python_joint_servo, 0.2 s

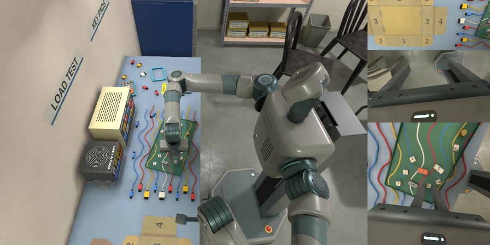R joints 79 26 -82 115 -98 97 1, 516 -68 41, 0 0 -100, -100 7 0, 26. L joints 115 65 -85 125 -65 106 -115, 430 337 273, 0 0 -100, 0 -100 0, 128. Torso joints 699. Base. Camera 512 476 1119, -5 -58 -81, -100 10 -1
right.servo_j([1.378, 0.460, -1.427, 1.999, -1.709, 1.694, 0.013])
right.gripper.move(0.026)
left.servo_j([2.003, 1.129, -1.478, 2.188, -1.130, 1.846, -2.010])
left.gripper.move(0.128)
torso.move(0.699)
base.move(0.000, 0.000, 0.000)

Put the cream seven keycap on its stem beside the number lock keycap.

right.servo_j([1.362, 0.464, -1.438, 1.997, -1.729, 1.683, 0.009])
